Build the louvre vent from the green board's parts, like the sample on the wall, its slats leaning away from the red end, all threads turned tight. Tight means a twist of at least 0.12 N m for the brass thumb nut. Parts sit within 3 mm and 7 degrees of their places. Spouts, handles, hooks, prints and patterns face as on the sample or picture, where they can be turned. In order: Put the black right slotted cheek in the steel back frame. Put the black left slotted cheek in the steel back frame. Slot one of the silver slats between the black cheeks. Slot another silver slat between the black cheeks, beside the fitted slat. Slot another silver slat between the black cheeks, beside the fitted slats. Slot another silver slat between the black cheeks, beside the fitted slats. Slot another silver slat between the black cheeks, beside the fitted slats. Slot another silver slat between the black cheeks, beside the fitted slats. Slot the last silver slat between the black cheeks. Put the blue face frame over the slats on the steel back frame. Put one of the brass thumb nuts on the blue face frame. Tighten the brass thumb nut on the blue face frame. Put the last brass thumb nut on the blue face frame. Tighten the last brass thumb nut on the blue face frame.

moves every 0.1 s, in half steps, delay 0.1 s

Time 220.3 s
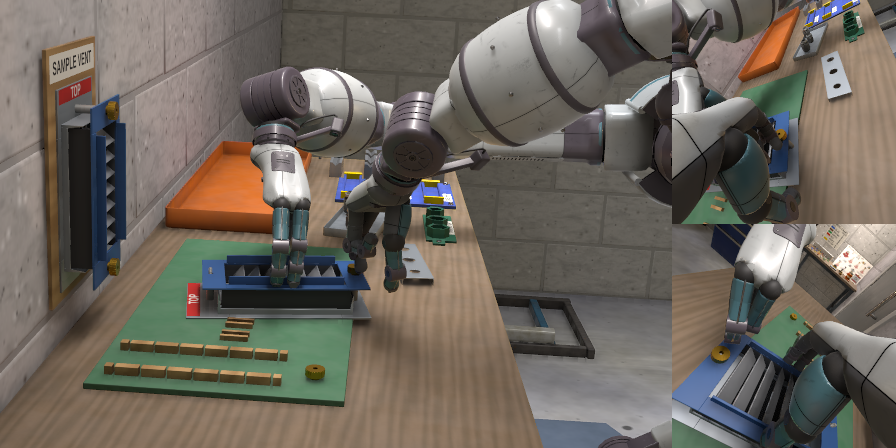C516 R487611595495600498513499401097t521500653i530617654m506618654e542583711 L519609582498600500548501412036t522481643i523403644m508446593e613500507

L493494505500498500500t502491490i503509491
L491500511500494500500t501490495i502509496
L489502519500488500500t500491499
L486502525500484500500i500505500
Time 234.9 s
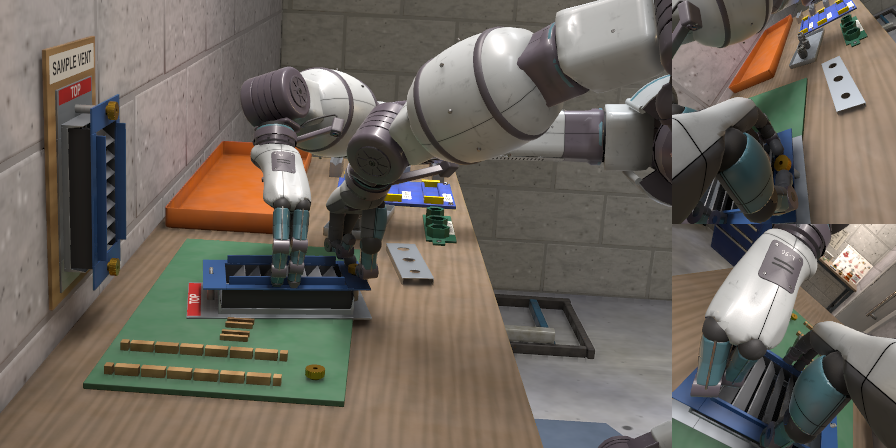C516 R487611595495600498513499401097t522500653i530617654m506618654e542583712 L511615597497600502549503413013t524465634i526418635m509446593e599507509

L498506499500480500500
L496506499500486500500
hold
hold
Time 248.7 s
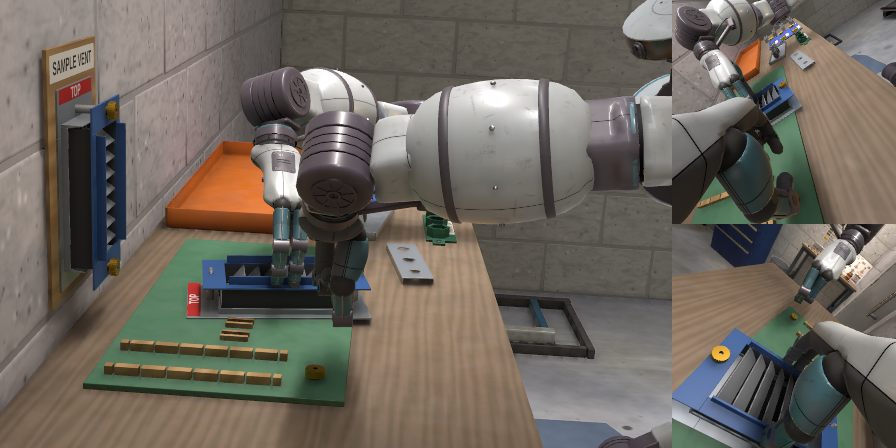C516 R487611595495600498513499401097t521500653i530617654m506618654e542583712 L501610529499600504511504401018t525469633i526416635m509446593e610540484

L470542479
L484548491
L491546498
L494538500
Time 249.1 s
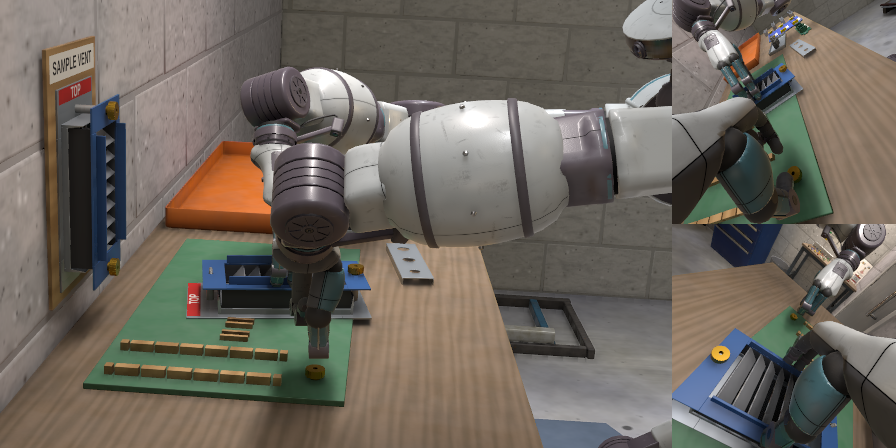C516 R487611595495600498513499401097t521500653i530617654m506618654e542583712 L499619527499600503511504401018t525469633i526416635m509446593e605542486

L497522500
L497508500
hold
hold
L496512499
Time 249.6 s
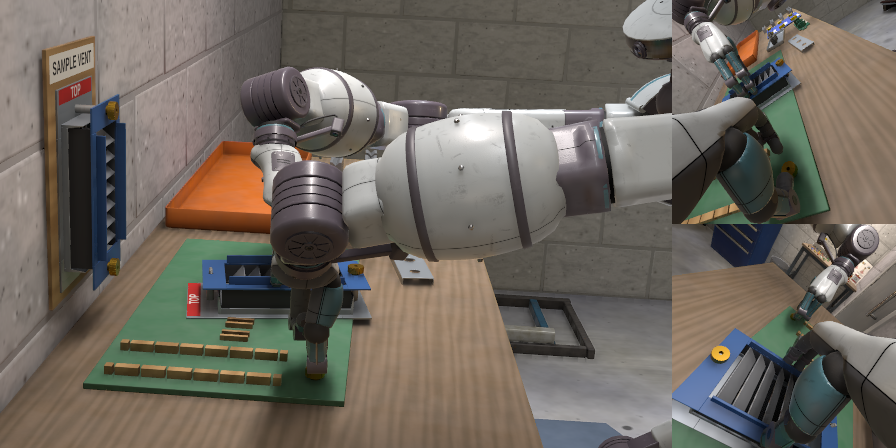C516 R487611595495600498513499401097t521500653i530617654m506618654e542583712 L499621527499600503511503401018t525469633i526416635m509446593e605543486

L496522499498498499500
L497526500
L497522500
L497520500
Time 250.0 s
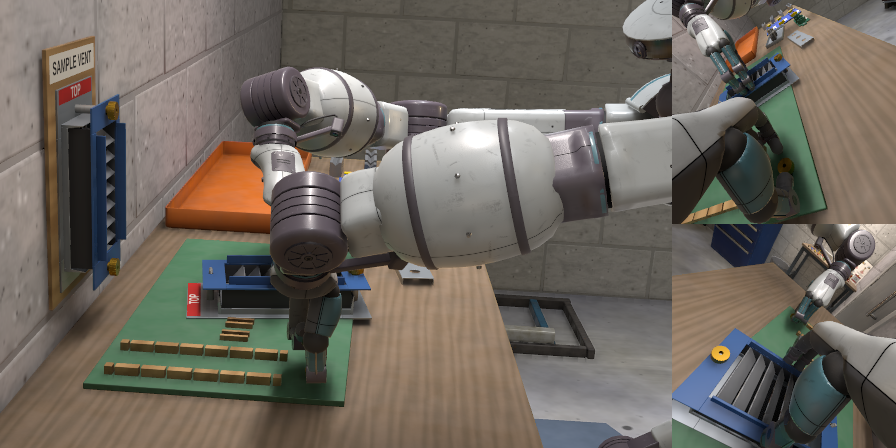C516 R487611595495600498513499401097t521500653i530617654m506618654e542583712 L498625527499600503512503401018t525469633i526416635m509446593e604544486

L496516499
L497512500
L498506499
hold
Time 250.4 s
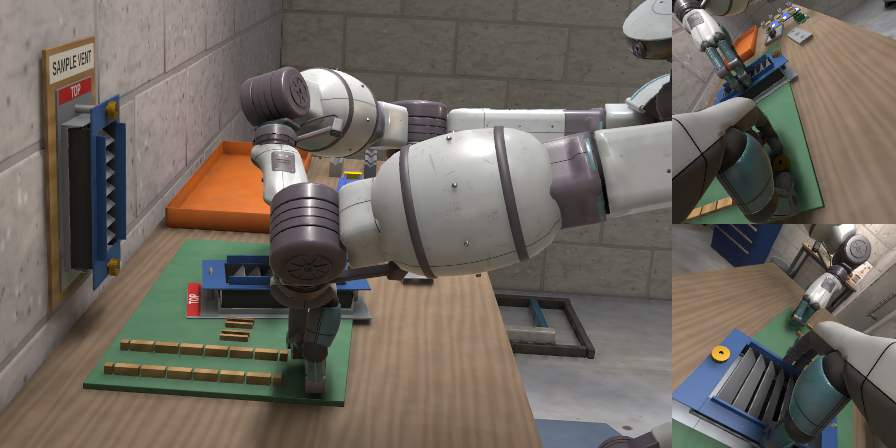C516 R487611595495600498513499401097t521500653i530617654m506618654e542583712 L498627527499600503512503401018t525469633i526416635m509446593e603544486

Lt500498500i500502500
Lt499495500i500505500
hold
Li501505500
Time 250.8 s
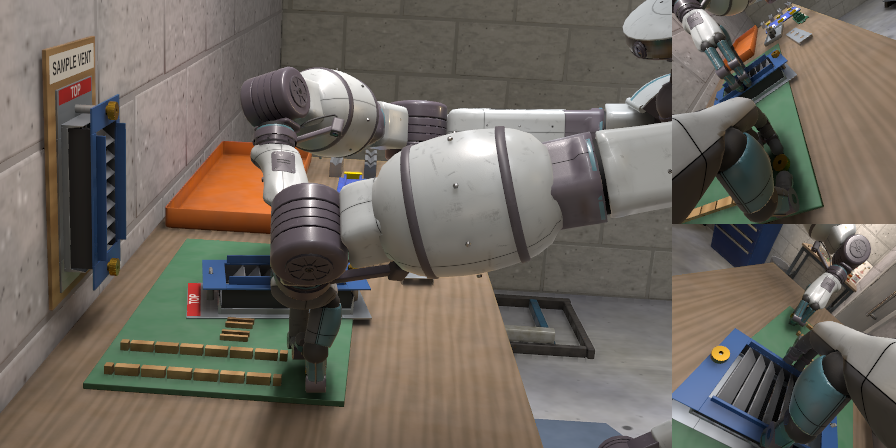C516 R487611595495600498513499401097t521500653i530617654m506618654e542583712 L499627527499600503512503401012t524465633i526420635m509446593e604544486

Lt500498500i500505500
Li501505500
Lt500502500i500501500
Lt501500499i501501499m500500499
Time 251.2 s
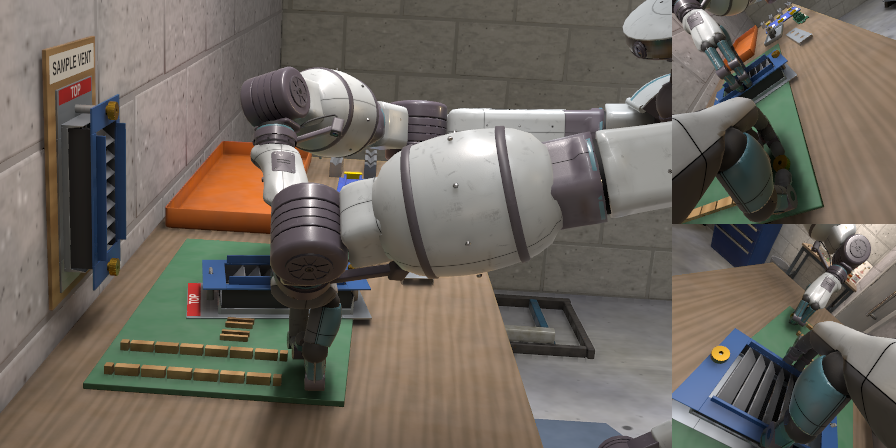C516 R487611595495600498513499401097t521500653i530617654m506618654e542583712 L499627527499600503512503401009t524464633i526423636m509446593e604544486

Lt501497498i500503498m500501496
hold
Lt500496499i500504499m500500496
Lm500500496
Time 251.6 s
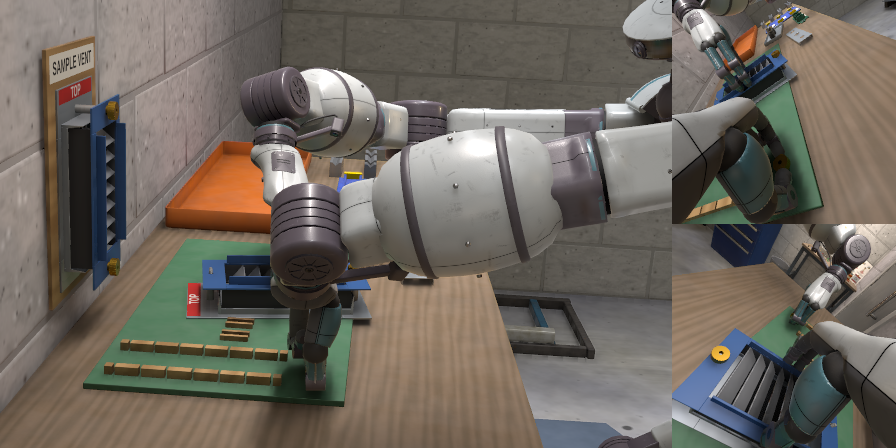C516 R487611595495600498513499401097t521500653i530617654m506618654e542583712 L499627527499600503512503401008t524463632i526424635m509446588e604544486

Li501504499m500500496
Lt500496499i501505498m500500496
Lm500500496
L496500499
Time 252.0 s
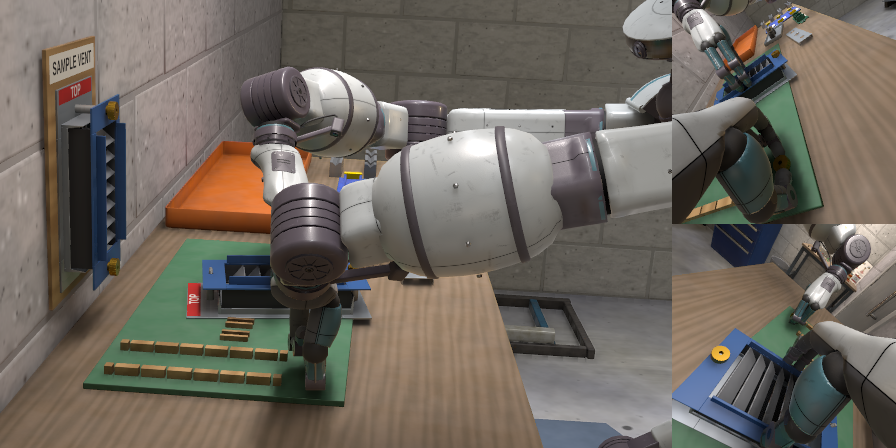C516 R487611595495600498513499401097t521500653i530617654m506618654e542583712 L499627527499600503512503401008t524463633i527425635m509446583e604544486

L496484499m500500496
L497464500
L497440500e511486499
L490426502m500498499
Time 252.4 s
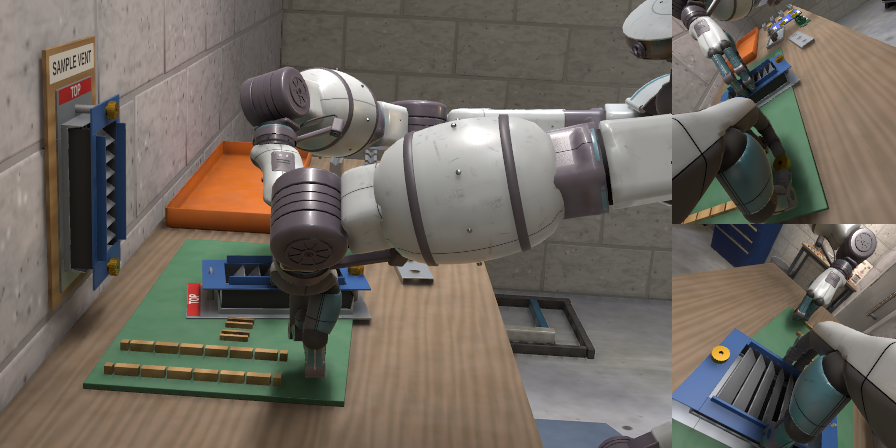C516 R487611595495600498513499401097t521500653i530617654m506618654e542583712 L498617527499600503512503401008t524463633i527425635m509446579e605542486

L458436514500494500500
L427458532498488499500
L408482545498484499500
L404498552500484500500
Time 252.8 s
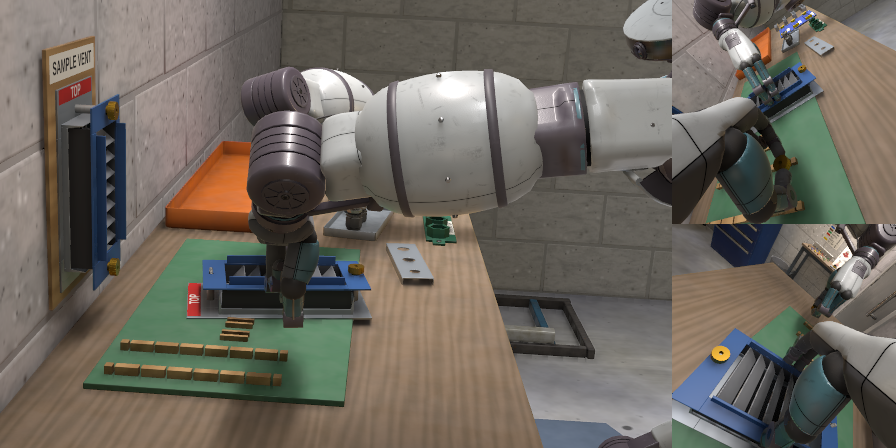C516 R487611595495600498513499401097t521500653i530617654m506618654e542583711 L486608533499600502519502402009t524463633i527425635m509444579e595536494

L409506562500486500500e429498555
L421506572499488502500
L436504585499490502500
L451504595
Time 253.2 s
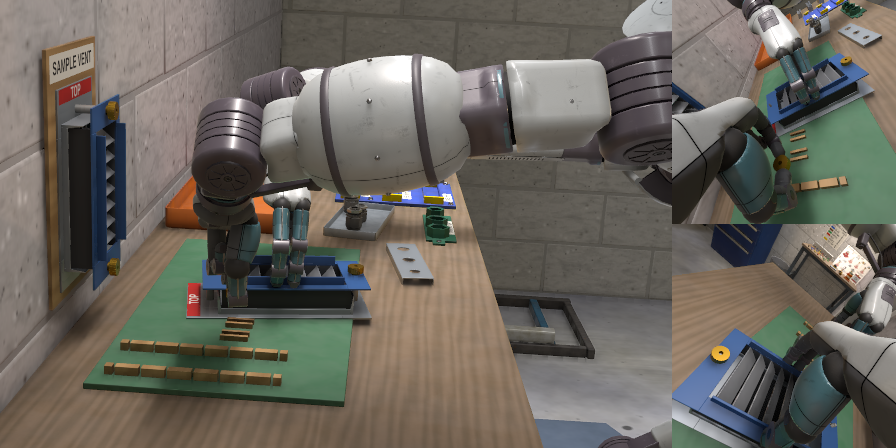C516 R487611595495600498513499401097t521500653i530617654m506618654e542583712 L468608551499600502528502404009t524463633i527425635m509444579e581534506

L462504602
L470504604
L473504604e468492543
L474504602e466500542
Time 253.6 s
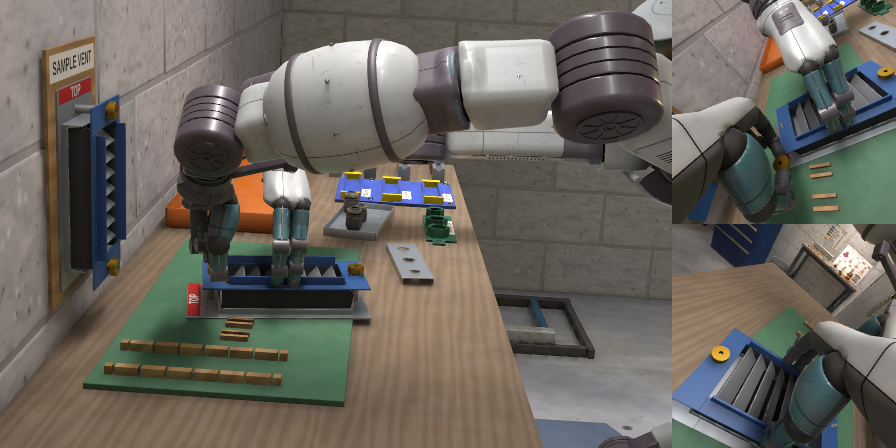C516 R487611595495600498513499401097t521500653i530617654m506618654e542583711 L462608574499600502528502404009t524463633i527425635m509444579e572531517

L475504592e467512535
L477504578e472514529
L487512555e479510521
L495518533e492510506
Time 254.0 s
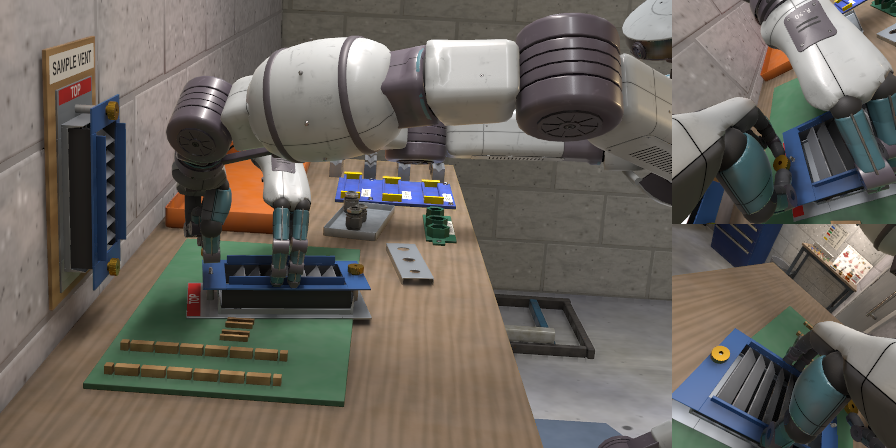C516 R487611595495600498513499401097t521500653i530617654m506618654e542583712 L458609589499600502528502404009t524463633i527425635m509444579e565533525

L500524516e498518493
L500524506e501522487
L499516502e501516490
L498508499
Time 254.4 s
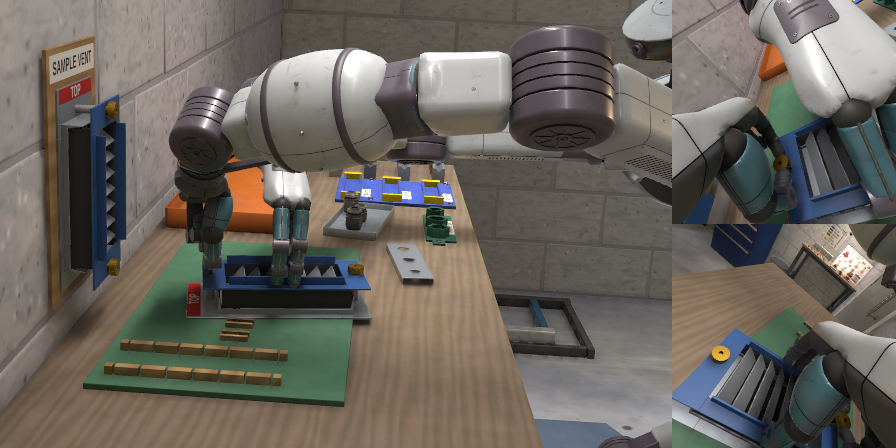C516 R487611595495600498513499401097t521500653i530617654m506618654e542583712 L459613590498600502528502404009t524463633i527425635m509444579e565537523

hold
hold
L497502500
L496504502
L495506506500498500500
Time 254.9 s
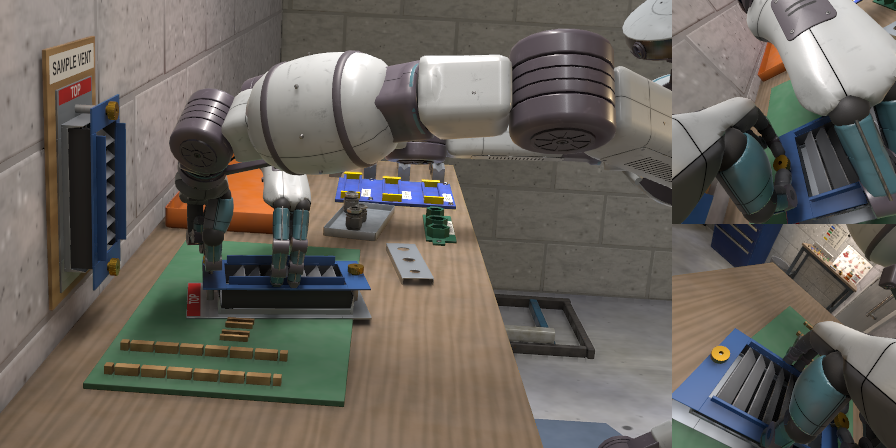C516 R487611595495600498513499401097t521500653i530617654m506618654e542583712 L459613591498600502528503404009t524463633i527425635m509444579e565537523

hold
L496506502
L497508497
L497508497
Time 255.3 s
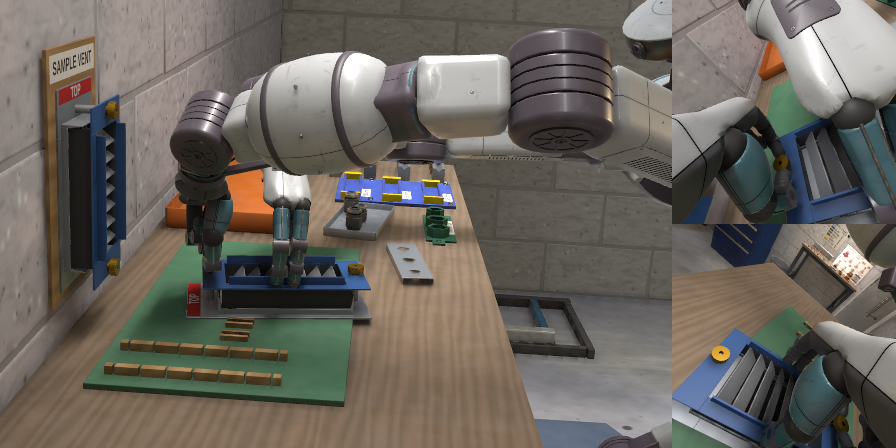C516 R487611595495600498513499401097t521500653i530617654m506618654e542583712 L458614591498600502529503404009t524463633i527425635m509444579e565537523

L497508500
L497508500
L497508500
L497508497
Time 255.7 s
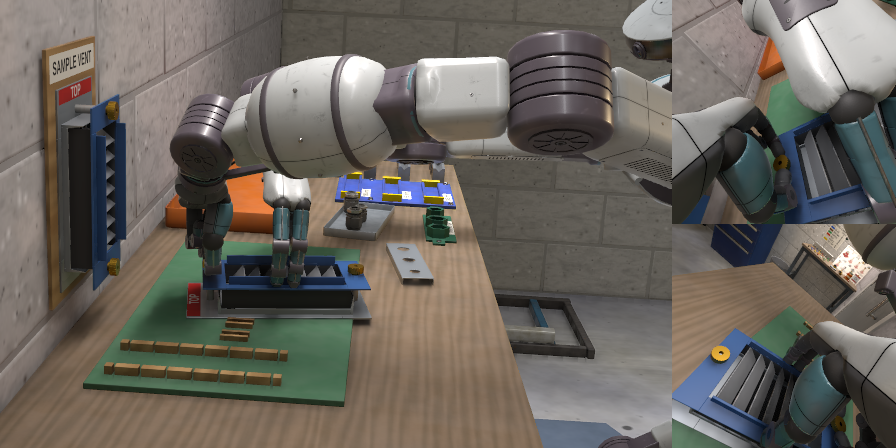C516 R487611595495600498513499401097t521500653i530617654m506618654e542583712 L458615591498600502529503404009t524463633i527425635m509444579e564538523

hold
hold
L497502500
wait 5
Lt500498499i500502499
Lt500499500i500501500
Lt500501500i500499500
hold
Lt500501500i500499500
Lt500502500i500499500
Lt500505500i499495500
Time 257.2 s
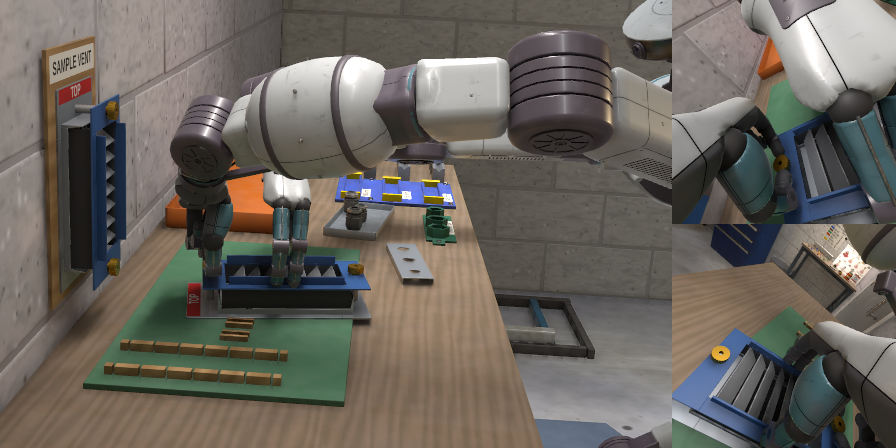C516 R487611595495600498513499401097t521500653i530617654m506618654e542583712 L459615591498600502529503404012t524466633i526423636m509444579e564538523

Lt500509500i499490500m500501506
L497504497t500505500m500500507
Lt500501500m500500507
Lm500500507
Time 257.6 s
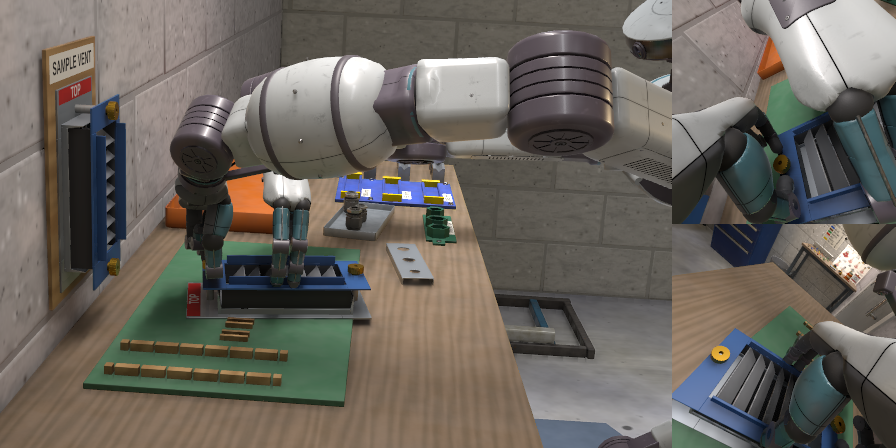C516 R487611595495600498513499401097t521500653i530617654m506618654e542583712 L459615591498600502529503404022t524472633i525413636m509445586e564538523

L497504500m500501506
Lm500501505
hold
L497500497
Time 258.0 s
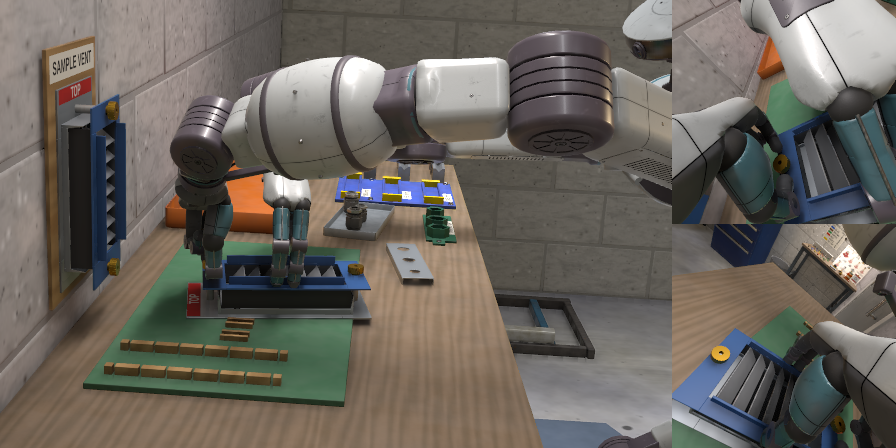C516 R487611595495600498513499401097t521500653i530617654m506618654e542583712 L459615591498600502529503404021t524471633i525413636m509446592e564538523

L497496497
L498492496t500503500i499497499
L498488496t500506502i499494501
L500488494t499509508i498491507
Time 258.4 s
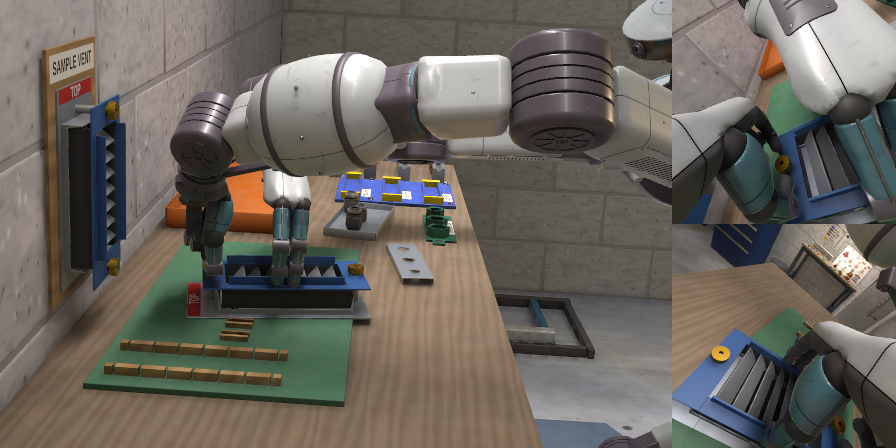C516 R487611595495600498513499401097t521500653i530617654m506618654e542583712 L459612590498600502529503404027t524475634i524409636m509446592e565537523

L498492496t497509512i498493511
L497498495t497506509i498496508
L498500493t497503505i499497505
L498502493
